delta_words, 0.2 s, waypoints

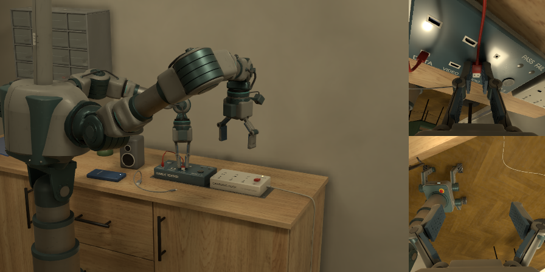R 97 513 1627, 0 100 0, 73 0 -68, 96. L -76 725 2056, 2 98 -21, 100 -1 8, 15. Base. Camera 785, 0 29 96, 100 0 0

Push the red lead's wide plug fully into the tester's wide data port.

R right 0 tipaway 0 L left 1 up 6 near 5 tipaway 1 close 15 B500500500
